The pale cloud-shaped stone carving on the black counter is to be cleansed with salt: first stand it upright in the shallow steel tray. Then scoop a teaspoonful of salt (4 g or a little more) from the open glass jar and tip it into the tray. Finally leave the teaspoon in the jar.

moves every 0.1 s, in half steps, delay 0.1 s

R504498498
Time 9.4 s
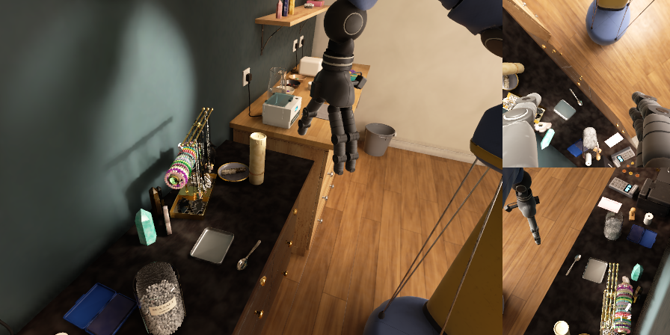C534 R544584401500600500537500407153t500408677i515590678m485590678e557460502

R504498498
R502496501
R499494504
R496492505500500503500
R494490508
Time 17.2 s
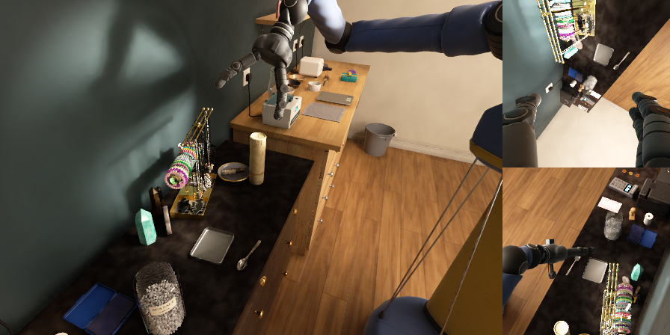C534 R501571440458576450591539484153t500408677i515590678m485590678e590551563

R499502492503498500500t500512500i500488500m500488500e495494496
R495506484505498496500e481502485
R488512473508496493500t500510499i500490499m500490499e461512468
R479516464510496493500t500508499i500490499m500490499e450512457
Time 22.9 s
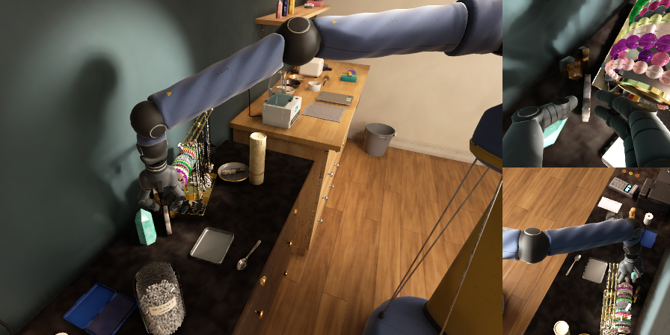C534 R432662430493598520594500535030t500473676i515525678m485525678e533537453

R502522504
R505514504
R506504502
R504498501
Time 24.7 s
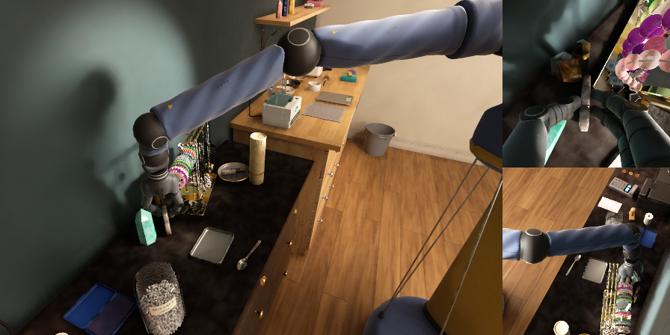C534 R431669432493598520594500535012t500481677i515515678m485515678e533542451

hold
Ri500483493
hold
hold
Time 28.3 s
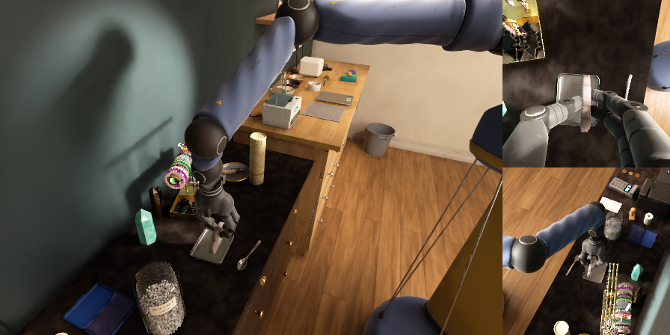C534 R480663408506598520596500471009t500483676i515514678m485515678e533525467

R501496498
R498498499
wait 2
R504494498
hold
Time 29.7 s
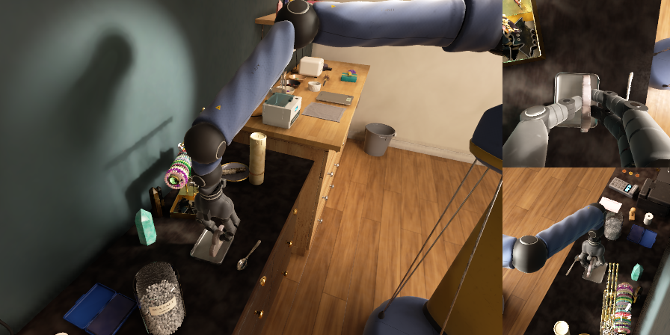C534 R480666408507598520595500469009t500483676i515514678m485515678e533528466

R503506500
R503506500
R503504500
R503494500
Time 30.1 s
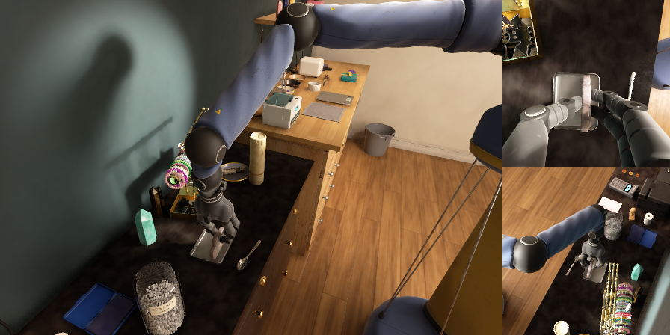C534 R480668408507598520595500469009t500483676i515514678m485515678e533529466

hold
Ri500482492m500481492
hold
hold
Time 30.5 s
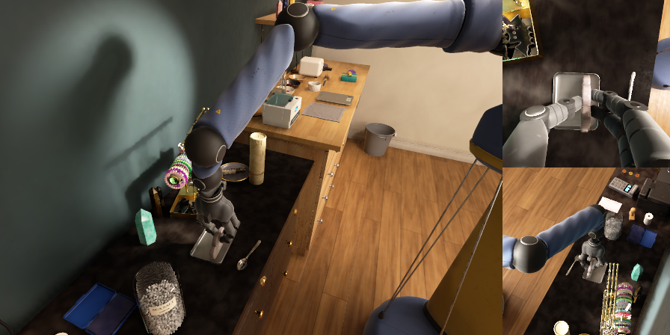C534 R480668408507598520595500469009t500483676i515514678m485515678e533529466

hold
R504496498t500515494i500487495m500487495
Rt500498503i500505503m500504503
Rt500466509i500533507m500532507
R503498500t500437505i500566503m500566503
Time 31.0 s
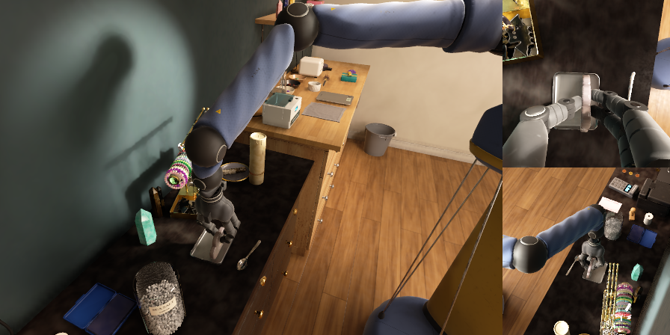C534 R480668407506598520595500469011t500482676i515515678m485515678e533529466

Rt500437499i500558500m500558500
Rt500456493m500536496
Rt500479493i500523493m500523493
Ri500515496
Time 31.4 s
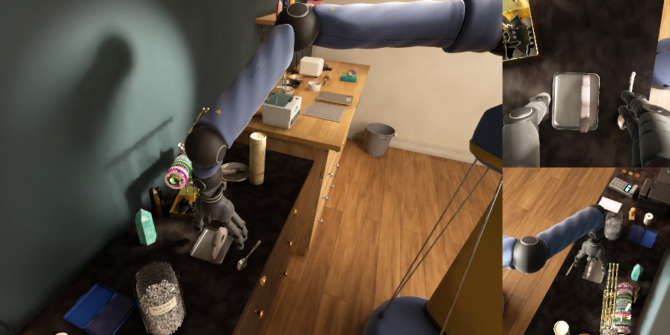C534 R480669408507598520595500469136t500418680i515576682m485576683e533529466

Rm500511497
Rt500498499
Rt500504500i500496500m500496500
R503494500t500512500i500488500m500488500
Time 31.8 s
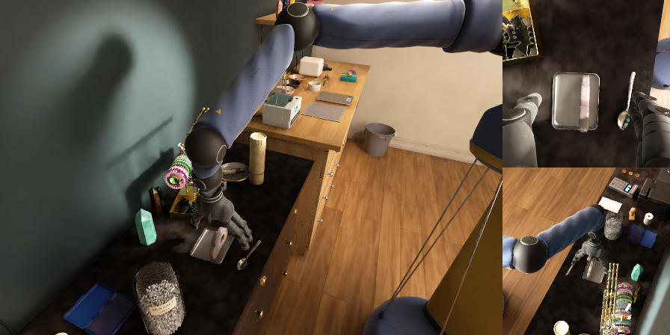C534 R480668408506598520595500469153t500409677i515591678m485591678e533529466

R503490500t500512500
R501486498t500510499i500490499m500490499
R504482498t500507499i500490499m500489499
R504478498t500506500i500489500m500489500
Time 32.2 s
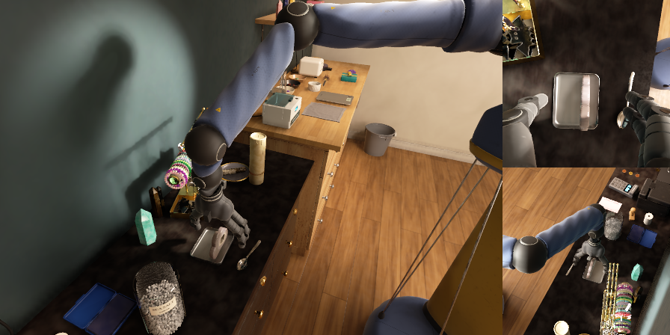C534 R480667408506598519595500469134t500422677i515578678m485578678e533528466

R503474500t500506500i500488500m500488500
R503470500t500506500i500488500m500487500
R506466499500502500500t500507500i500488500m500488500
R508464499499502502500t500507500i500488500m500488500
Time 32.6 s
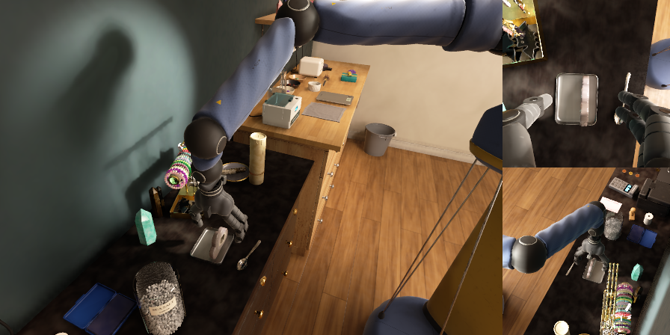C534 R480662407506598519595500469112t500429677i515564678m485563678e533526468

R512464501497502500500t500508500i500488500m500488500
R520466503497502500500t500509500i500488498m500488496
R526468502496504502500t500509500i500488492m500488491
R528472503493504502500t500510500i500488487m500487485e507486538
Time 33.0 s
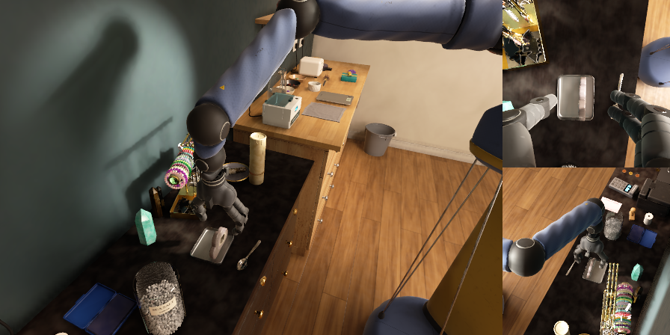C534 R482656408506598518595500467092t500437677i515552678m485551678e533522473

R530474503493504502500t500509500i500488485m500488486e507472530
R533478503494504501500t500511496i500489489m500489491e506468522
R536480502494502501500t500512490i500489494m500490496e507482528
R536482502494502501500t500512486i500490498m500490499e507494533
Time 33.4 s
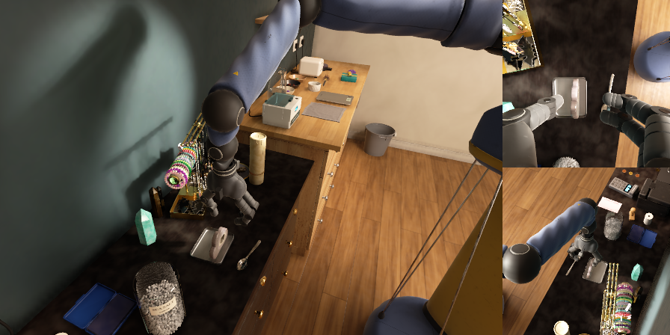C534 R488651408504599513594501465064t500448677i515535664m485534662e535515481

R538490506494504501500t500512486i500494500m500494500e510502540
R536494505493504502500t500510491i500495500m500495500e509504534
R538498503493504502500t500508496i500495500m500496500
R539504502494504501500t500506499
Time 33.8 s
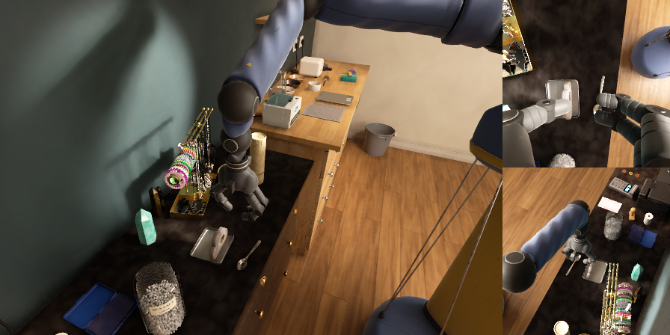C534 R495648410503600509593500463038t500465661i515525660m485524660e537513490

R536514505496504502500t500505500
R530518503495504504500t500508500
R526522502493504502500t500503499i500499499m500499499e510536533
R523526503493502502500t500506497i500496498m500496498
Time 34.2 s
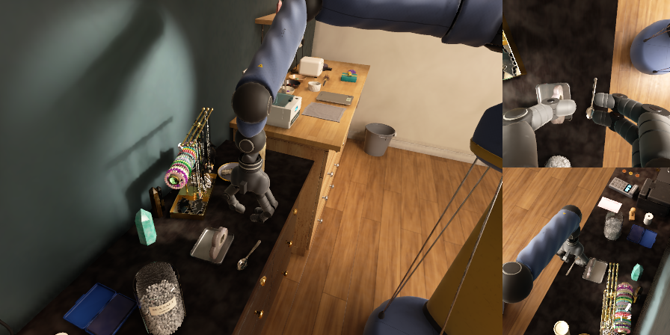C534 R503651410501600505591501459025t500474659i515521660m485521660e539516496

R519530505494502501500t500500499i500499500m500499500
R516528499493504502500t500503499i500497499m500497499
R513534500495504504500t500501502i500502501m500502501
R512534501495504504500t500501501
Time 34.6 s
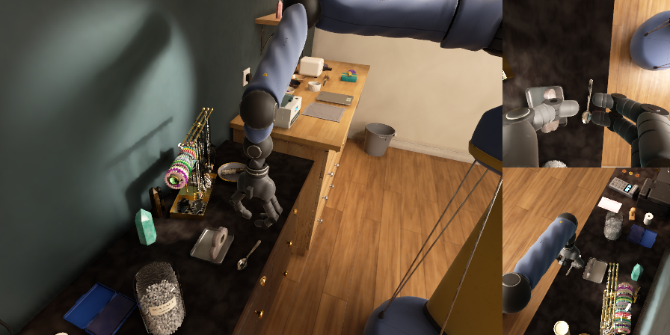C534 R507658411500600500590500457019t500477657i515519659m485519659e541522502

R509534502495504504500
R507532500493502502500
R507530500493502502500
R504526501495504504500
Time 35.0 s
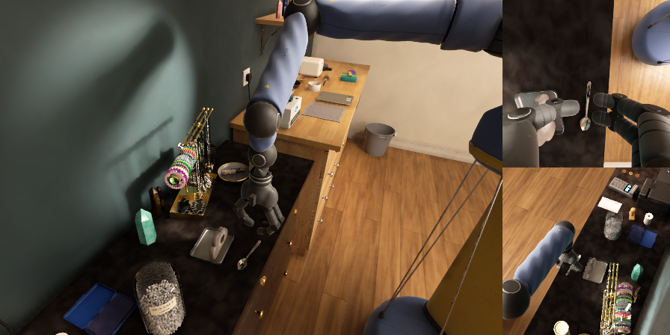C534 R509665411498600497589500455020t500478658i515520660m485520660e542528505

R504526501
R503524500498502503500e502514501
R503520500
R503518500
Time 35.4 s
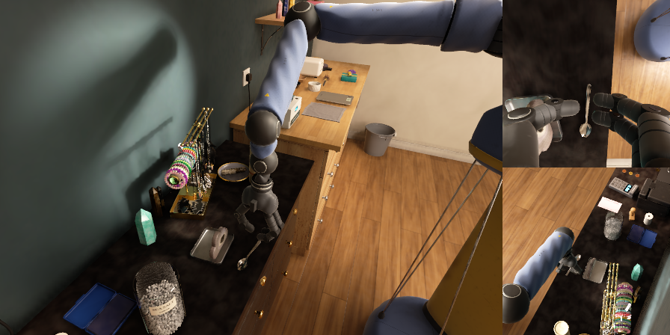C534 R509672411496600493588500453020t500478658i515520660m485520660e543531506

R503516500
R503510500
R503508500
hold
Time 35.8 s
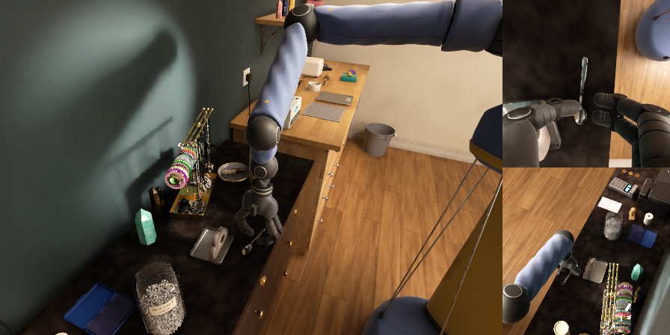C534 R509677411496600493588501453020t500478658i515520660m485520660e543533505

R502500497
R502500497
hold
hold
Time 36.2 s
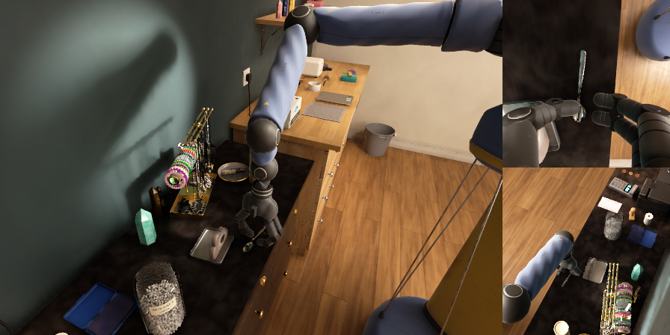C534 R509678411496600493588501453020t500478658i515520660m485520660e542534505

R503496500
R503496502
R504496508
R508498516498502499500
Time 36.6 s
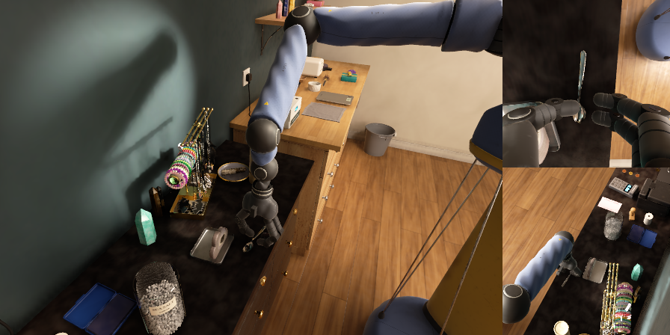C534 R509678412496600493588501453020t500478658i515520660m485520660e543534505

R514500531498504499500
R519502545499506502500
R521502549499506502500
R519502547500506500500e520498540
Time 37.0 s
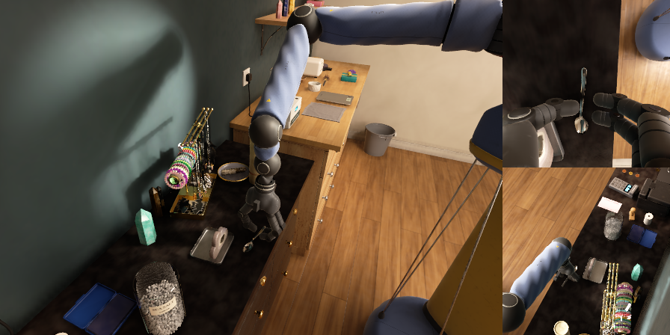C534 R511678418495600492587500451020t500478658i515520660m485520660e546535512

R515500537500504500500
R510498520500504500500
R507500510
R503498502
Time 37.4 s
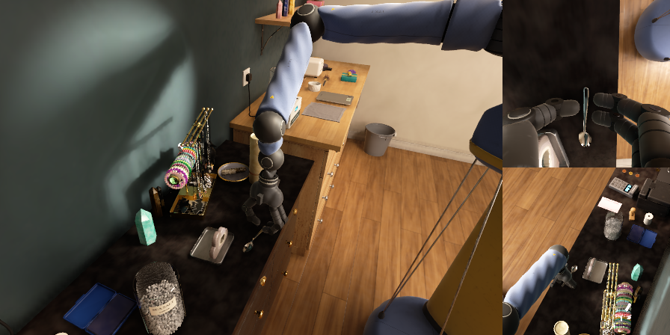C534 R514679426495600492585500447020t500478658i515520660m485520660e549534519

hold
hold
hold
R504500498498496493500
R504504498495494486500
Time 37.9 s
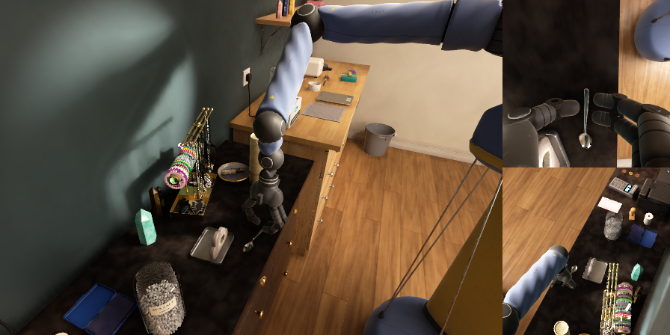C534 R514679427496600492585499447020t500478658i515520660m485520660e549534520

R501506498494494485500
R501506498494496488500
R503506500496498492500
R504506498
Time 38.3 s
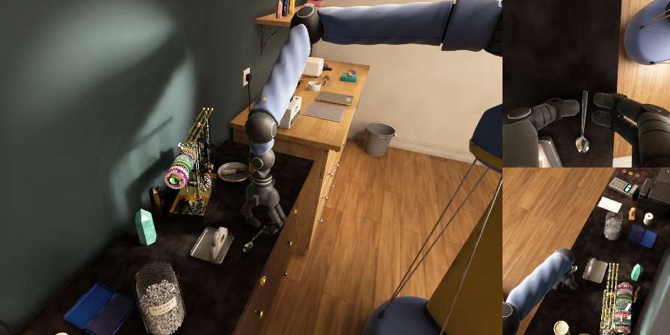C534 R515681426506599488586489451020t500478658i515520660m485520660e549535519

R501506498
R503508500
R503508500
R503508500
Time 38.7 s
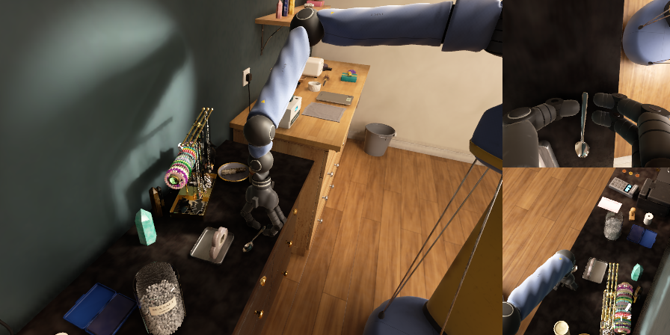C534 R515683426507599488586488451020t500478658i515520660m485520660e549537518

R503496500
Rt500499502
hold
hold
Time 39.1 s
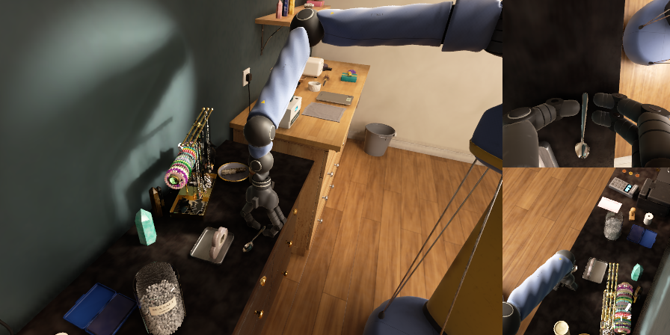C534 R515684426507599488586488451020t500478658i515520660m485520660e549537518

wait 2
Rt500504500i500496500m500496500
Rt500505500m500495500
Ri500495500m500495500
Rt500504500i500495500m500495500
Rt500503500i500495500m500495500
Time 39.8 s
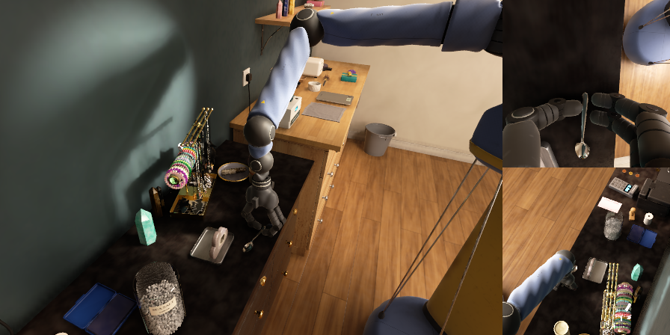C534 R515684426507599488586488451013t500482658i515517660m485517660e549537518

Rt500503500i500495500m500495500
Rt500503500i500495500m500495500
Rt500504500i500495500m500495500
Rt500499500i500500501m500499500
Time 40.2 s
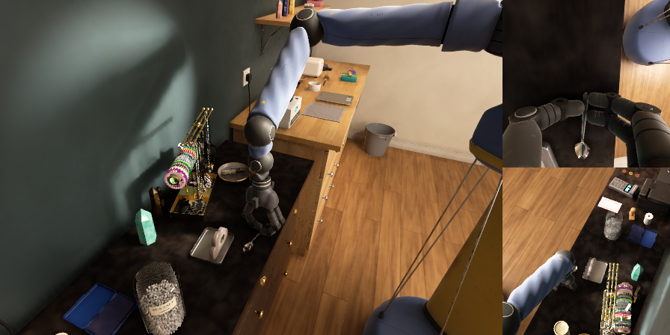C534 R515684426507599488586488451004t500486659i515512660m485511660e549537518

Rt500501499i500499499m500499499
R502500497t500503497i500497497m500498497
Ri500498498m500498498
Rt500504498i500497499m500497499
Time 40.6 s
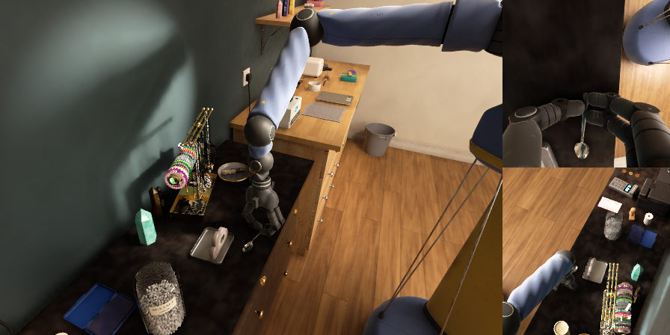C534 R515684426507599488586488451002t500486659i515511660m485509660e549537518

R503498500
hold
R503500500
hold
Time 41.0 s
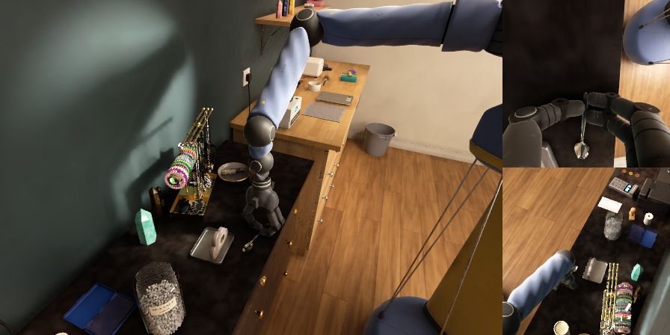C534 R515684426507599488586488451002t500486658i515511660m485509660e549537518

hold
R503496500
R503494500
R503490500
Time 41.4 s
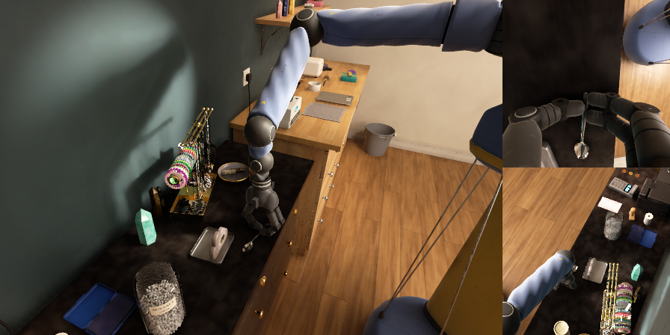C534 R515684426507599488586488451002t500486659i515510660m485509660e549537518

R503484500
R501480498502500501500
R502476497
R504468498504500505500
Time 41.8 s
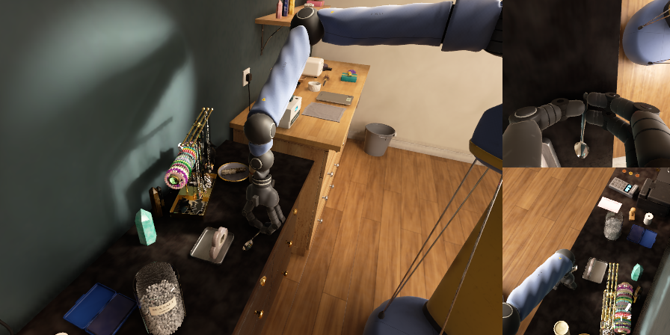C534 R515681426507599488586488451001t500486659i515510660m485509660e549536519

R503462500506500509500
R504456498507500510500
R505458496507500510500
R502466497506500509500
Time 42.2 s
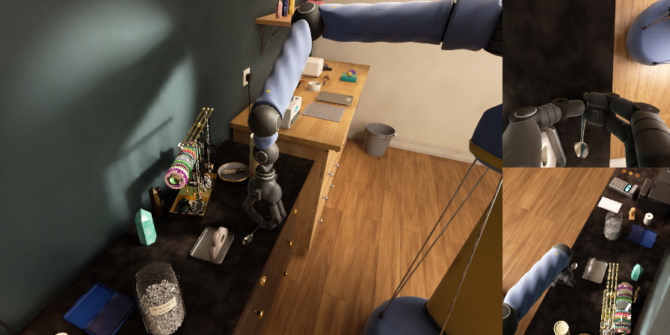C534 R515674426501600491587495451001t500486659i515510660m485509660e550532520

R502476497504500505500e496486495
R503488500
hold
hold
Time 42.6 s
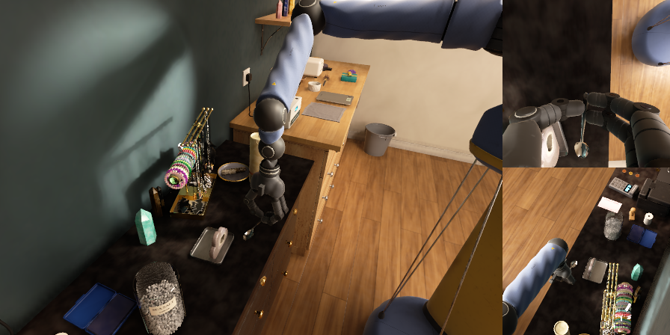C534 R515669426497600494587500451001t500486659i515510660m485509660e549529520

hold
R498486496503496500500t500505497i500497499m500497498
R490474493507490498500t500507496i500495498m500495497
R475456483511482496500t500508495
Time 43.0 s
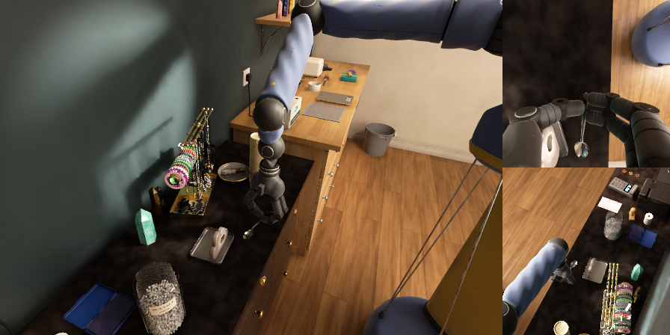C534 R514668426497600495588500452001t500486659i515510660m485509660e549528520

R461442478518472493500i500494497m500494497
R443430466523464493500
R431424455526458492500e451444370
R426422446529456495500e454442352
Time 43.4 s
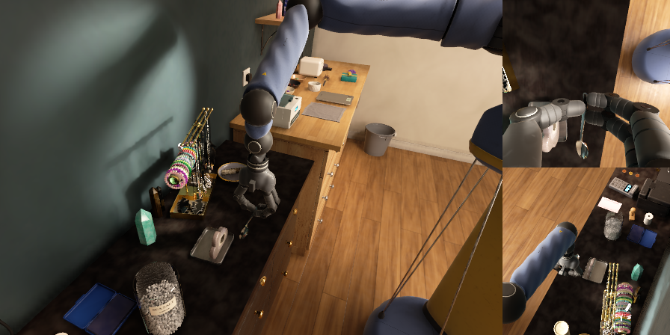C534 R506657422501600506595501470000t500489657i515508659m485507659e542521505

R422424441530454497500t500504498i500495498m500498499e461446337
R423428436531454499500t500503499m500497499
R426432436530456503500i500497499
R454458458520472503500t500503499i500497499
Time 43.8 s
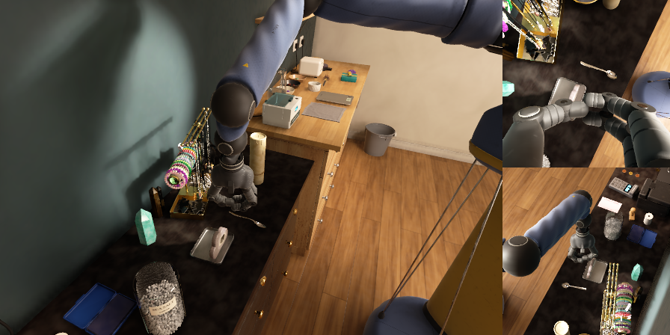C534 R488642410499596527600500504000t500492656i515505658m485505658e534508473

Rt500504499
Ri500497499m500497499
R503496502500500500500t500503499
Rt500500501i500500501m500500501
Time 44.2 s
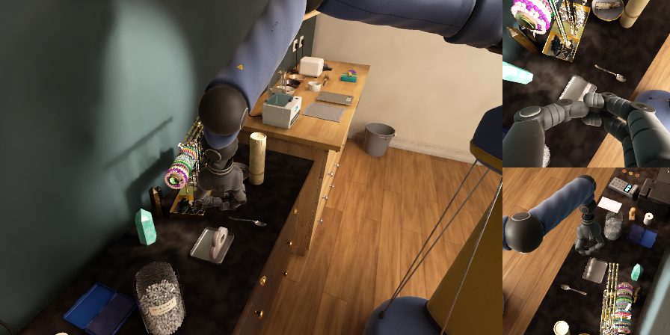C534 R482637405495594534599500516000t500493656i515505658m485504658e533505461

R503498500500498500500t500498501i500501501m500501501
R507500508497494500500t500495501i500505501m500506501e502494511
R514504521496486499500t500490502i500511501m500511501e505488534
R520512540491474498500t500488502i500513500m500513500e507492566
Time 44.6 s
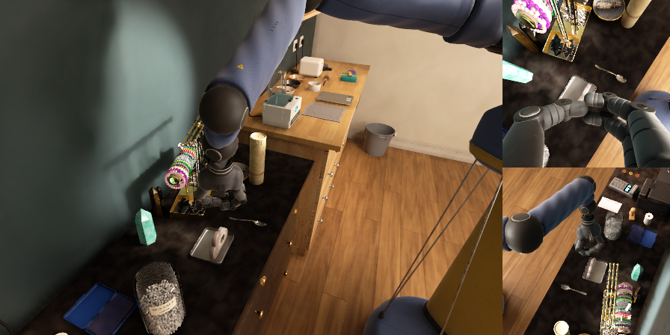C534 R482637406495594534598499517000t500491657i515506660m485505659e534504461

R522526557488462496500t500491500m500510500
R524542571483450492500t500495500i500506500m500506500
R523556575480442490500
R520566576481440488500
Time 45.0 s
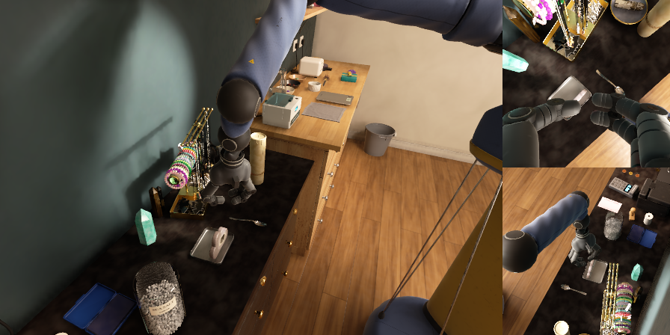C534 R486643418490597523589499545017t500479658i515519660m485518660e536503481

R517574571483438487500e532576623
R513578565484438485500e536604618
R507580560487442485500e528588582
R504578548488450486500
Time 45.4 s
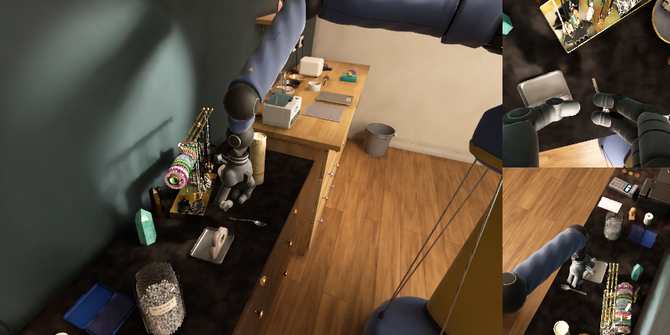C534 R490660432493600507559499580019t500478659i515520660m485520660e543517507

R501570531491460488500
R501556518494472491500
R499538504496482495500
R501522498498492499500
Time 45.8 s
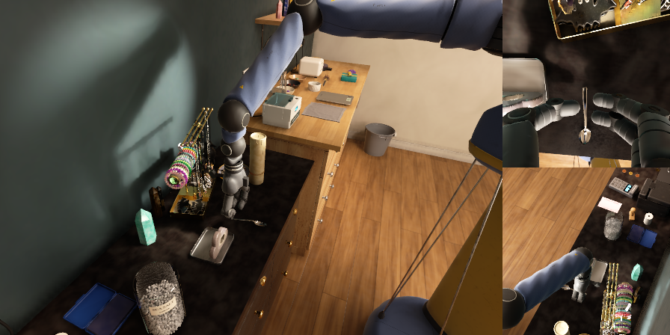C534 R490674440502600500534500594019t500478659i515520660m485520660e545527511

R501510498
hold
hold
hold
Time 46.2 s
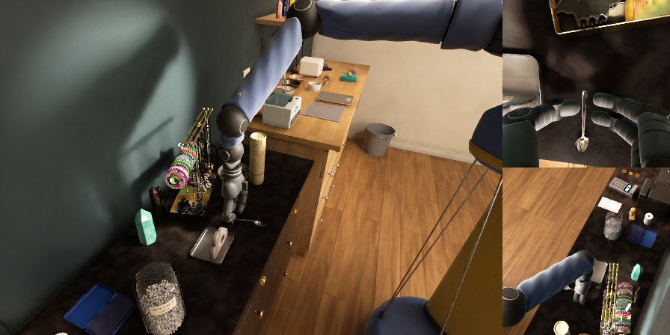C534 R490680440503600499528500596019t500478659i515520660m485520660e544529510

hold
hold
R502496497
hold
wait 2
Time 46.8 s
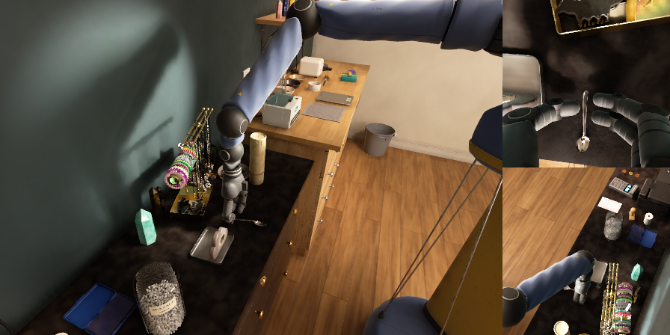C534 R489679440503600499528500596019t500478659i515520660m485520660e544529510

R502500497
R504502495
R505504494500498500500
R505506494
R505506496
